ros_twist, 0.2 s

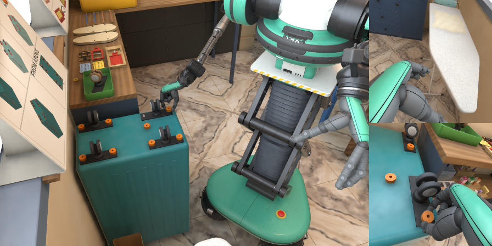R 198 -436 733, 24 8 -97, 32 -95 0, 11, tips 15 28 124, 15 62 125, 7 44 73, -10 40 65, -21 40 58. L 483 211 1109, 59 -40 -70, -36 -91 21, 96, tips 15 12 123, 21 -106 124, 4 -106 125, -13 -107 122, -28 -104 102. Base. Camera 944 232 1568, -58 -45 -68, -60 80 -2

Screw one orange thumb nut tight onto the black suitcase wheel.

right_twist: {linear: {x: -0.002, y: -0.001, z: -0.002}, angular: {x: 0.00, y: 0.00, z: -1.48}}
right_gripper: {position: 0.000}
right_thumb: {thumb_x: 0.001, thumb_y: 0.019, thumb_z: 0.000}
right_index: {index_x: 0.001, index_y: -0.015, index_z: -0.003}
right_middle: {middle_x: 0.000, middle_y: 0.001, middle_z: -0.008}
right_ring: {ring_x: 0.000, ring_y: 0.000, ring_z: -0.005}
right_little: {little_x: 0.000, little_y: 0.000, little_z: 0.000}
left_twist: {linear: {x: 0.000, y: 0.000, z: 0.000}, angular: {x: 0.00, y: 0.00, z: 0.00}}
left_gripper: {position: 0.096}
left_thumb: {thumb_x: 0.000, thumb_y: 0.000, thumb_z: 0.000}
left_index: {index_x: 0.000, index_y: 0.000, index_z: 0.000}
left_middle: {middle_x: 0.000, middle_y: 0.000, middle_z: 0.000}
left_ring: {ring_x: 0.000, ring_y: 0.000, ring_z: 0.000}
left_little: {little_x: 0.000, little_y: 0.000, little_z: 0.000}
cmd_vel: {linear: {x: 0.000, y: 0.000}, angular: {z: 0.00}}
